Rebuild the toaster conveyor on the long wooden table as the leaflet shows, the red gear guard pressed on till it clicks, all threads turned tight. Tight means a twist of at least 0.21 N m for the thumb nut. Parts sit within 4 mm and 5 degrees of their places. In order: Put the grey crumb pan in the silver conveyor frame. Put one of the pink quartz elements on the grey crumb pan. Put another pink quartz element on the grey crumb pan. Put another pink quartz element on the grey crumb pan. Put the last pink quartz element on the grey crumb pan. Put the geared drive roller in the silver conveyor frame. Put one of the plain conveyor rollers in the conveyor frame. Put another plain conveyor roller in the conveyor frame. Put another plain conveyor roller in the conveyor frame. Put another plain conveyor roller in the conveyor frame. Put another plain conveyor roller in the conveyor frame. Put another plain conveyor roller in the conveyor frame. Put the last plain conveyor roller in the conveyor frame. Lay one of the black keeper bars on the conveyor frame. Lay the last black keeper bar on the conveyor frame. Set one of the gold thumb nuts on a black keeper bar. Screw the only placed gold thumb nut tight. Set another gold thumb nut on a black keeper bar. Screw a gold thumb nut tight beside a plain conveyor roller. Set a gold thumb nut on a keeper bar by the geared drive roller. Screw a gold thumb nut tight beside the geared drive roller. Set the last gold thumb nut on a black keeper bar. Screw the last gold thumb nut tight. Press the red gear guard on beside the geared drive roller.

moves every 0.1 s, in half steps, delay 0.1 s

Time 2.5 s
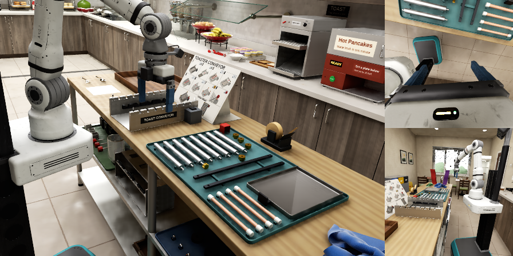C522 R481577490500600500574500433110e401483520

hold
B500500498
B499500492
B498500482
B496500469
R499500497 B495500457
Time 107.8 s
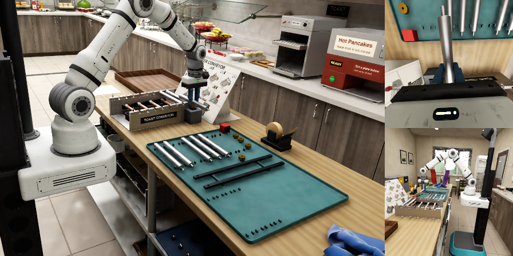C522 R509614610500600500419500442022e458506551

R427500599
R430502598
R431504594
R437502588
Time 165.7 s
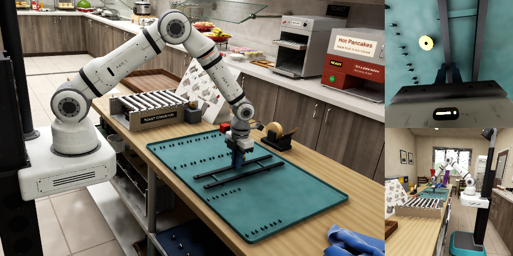C522 R554647526500600500553500415013e492521515

R491416511
R479408528
R464416552
R448436573500498500500
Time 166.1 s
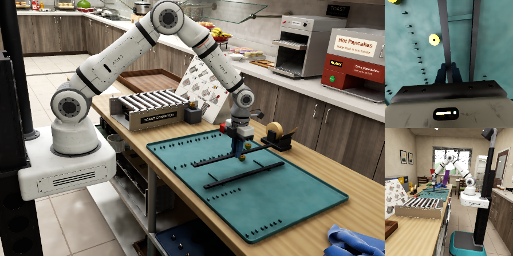C522 R552633529500600500553500415013e484512515

R436458585500496500500
R433470591
R432478592
R432478592501496503500
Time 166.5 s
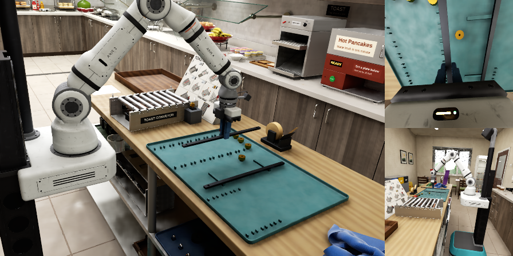C522 R540623544501600500555500416013e473504522

R432480592
R432480592
R432480592500498500500
R432480592500496500500
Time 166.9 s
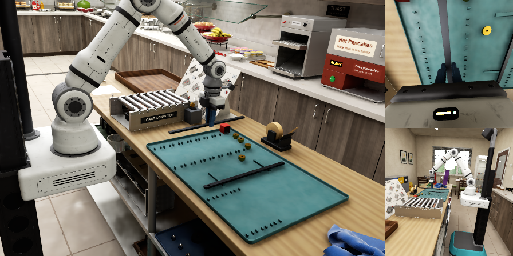C522 R527619563500600500556500417013e465500530

R431482594
R431482594502498501500
R431484594502498501500
R432488592
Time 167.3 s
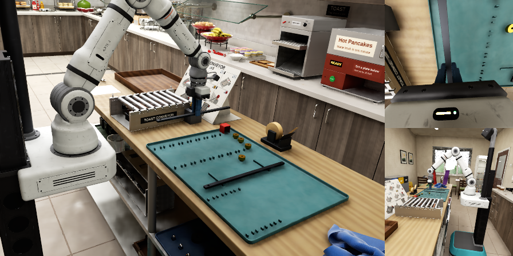C522 R512615581500600500558500418013e457498537

R432492592500498500500
R431494594
R431496594
R431498594
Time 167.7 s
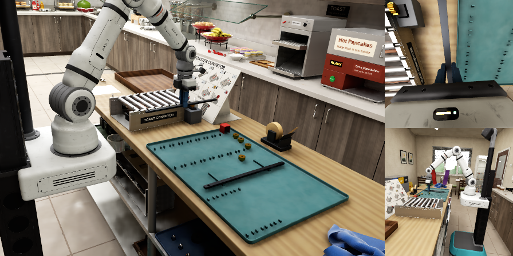C522 R498614600500600499559499419013e450498545

R433500595
R431502594
R431502594
R431502594
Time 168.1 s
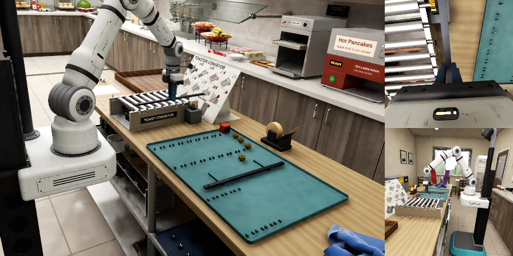C522 R483614621500600499559499419013e444503557

R433500595
R431500594
R431500594
R432500592
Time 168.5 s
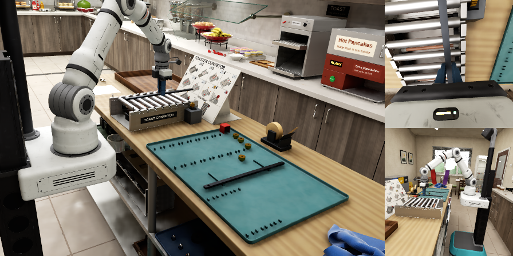C522 R470614637500600499559499419013e440507565

R436500590
R441500583
R453500565
R468500543502500501500
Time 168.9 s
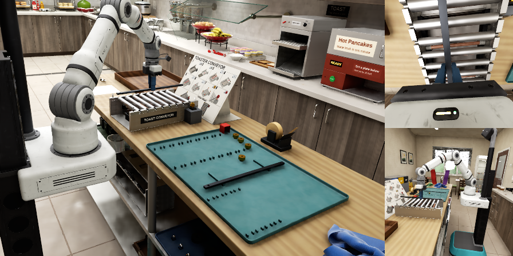C522 R457614655500600499559499419013e434515575

R484500521
hold
hold
hold
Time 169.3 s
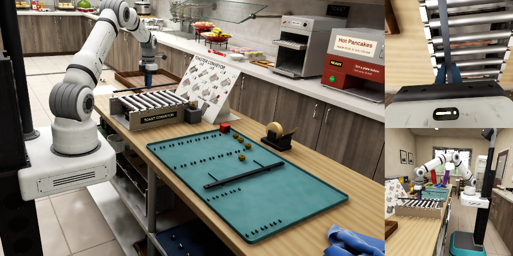C522 R453614661500600500559500419013e433519579

hold
R490500513
R480504530
R470510543
R469516545
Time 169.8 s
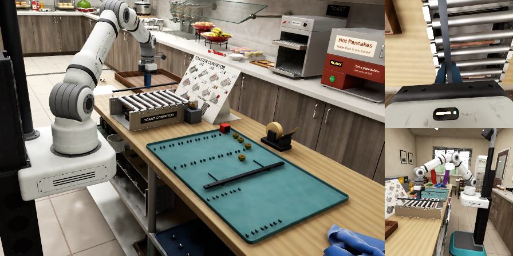C522 R451615664500600500559500419013e432521580

R476520533
R487522520
R494516508
R499510502
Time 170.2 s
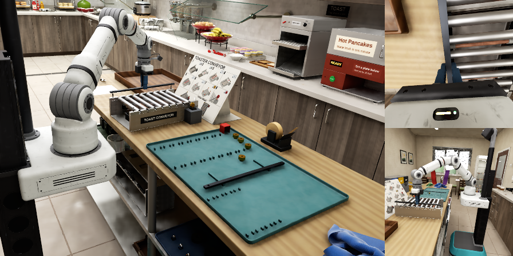C522 R446619671500600500559500419013e430527585

R500504500
R498502499
R498502499
R499502497
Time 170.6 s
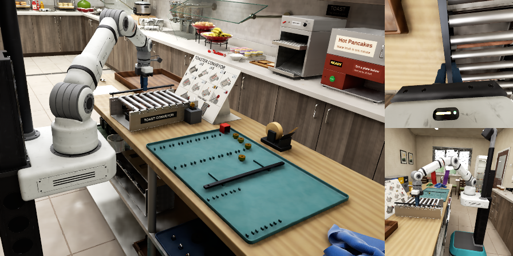C522 R446620671500600500559500419013e430528586

R502502496
R503504499
R502508501
R500514500
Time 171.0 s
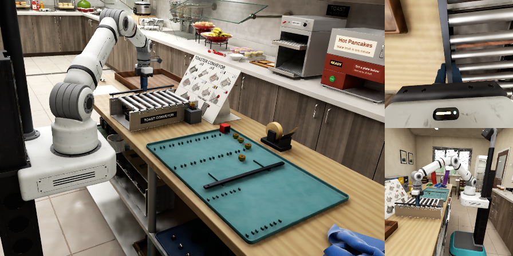C522 R446621671500600500559500419013e430528586

R498518499
R498518499
hold
hold
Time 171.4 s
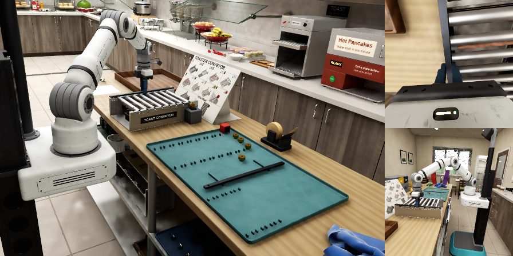C522 R446624671500600500559500419013e430530587

R500506500500500500512
hold
hold
hold
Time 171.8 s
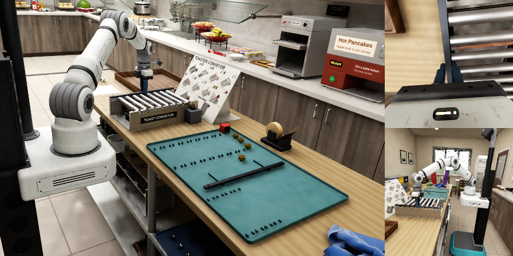C522 R446624671499600500559501419022e430529587

hold
hold
hold
hold
R500472500
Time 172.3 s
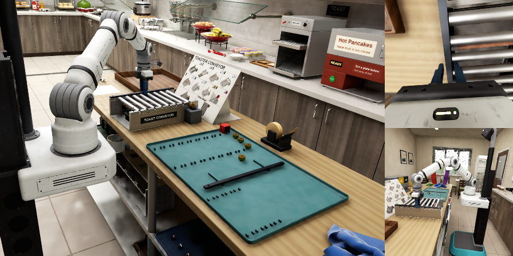C522 R446625671500600500559500419025e430530587

R503448493
R518444460
R536464420
R549484395
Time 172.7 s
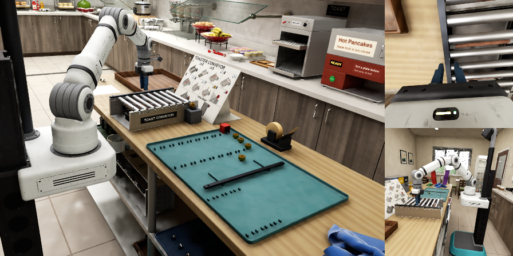C522 R447618668500600500559500419025e430525584

R552496390
R549506391498502499500
R549506391
R550506389
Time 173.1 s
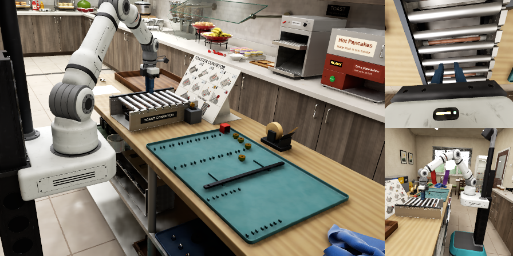C522 R457616647500600501558501419025e434511570

R551506387
R550506389500502500500
R552506390
R552506390
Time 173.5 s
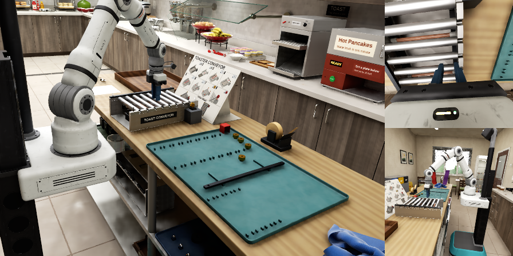C522 R469618622500600501557501418025e439500555

R550508389
R549508391498502499500
R550506389
R552506390
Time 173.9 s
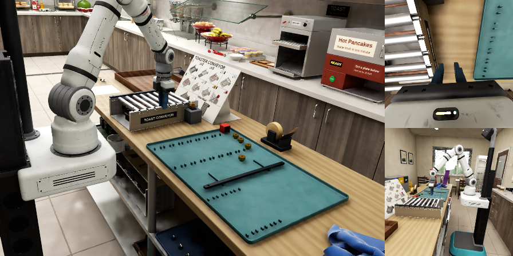C522 R480620600500600501557501418025e443495544

R552506390
R550508389
R552506390498502499500
R550506389
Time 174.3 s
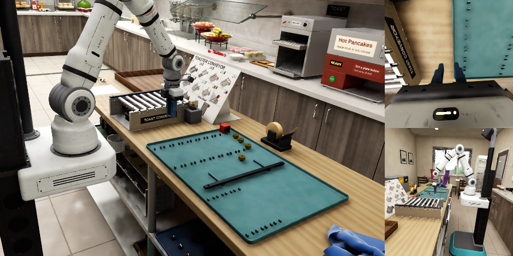C522 R489621581500600501557501418025e446493536

R552506390
R552508390
R552508390498502499500
R552506390
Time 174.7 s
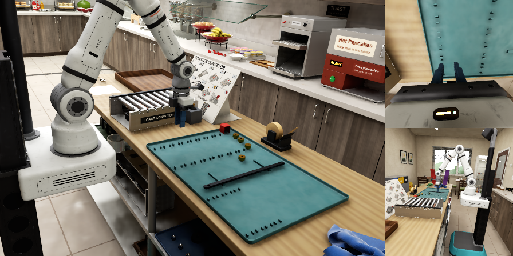C522 R501623556500600501556501417025e452492524

R552506390
R552508390
R552508390500502500500
R553508388
